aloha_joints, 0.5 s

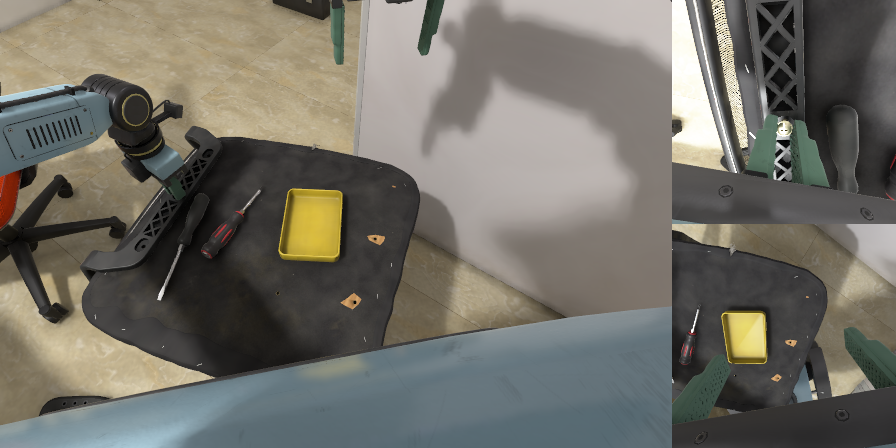R joints 94 29 -86 81 93 -97 52, 521 -156 843, 0 0 -100, 0 -100 0, 110. L joints 73 27 -100 59 85 -67 169, 551 229 575, 1 1 -100, -72 -69 -1, 14. Torso joints 93. Camera 89 -12 1110, 52 -10 -85, -18 -98 0
[1.276, 0.468, -1.739, 1.031, 1.481, -1.176, 2.942, 0.13, 1.646, 0.508, -1.502, 1.409, 1.619, -1.685, 0.905, 1.00, 0.093]

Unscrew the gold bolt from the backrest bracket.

[1.283, 0.470, -1.748, 1.038, 1.485, -1.172, 2.020, 0.27, 1.645, 0.509, -1.503, 1.410, 1.618, -1.683, 0.906, 1.00, 0.094]
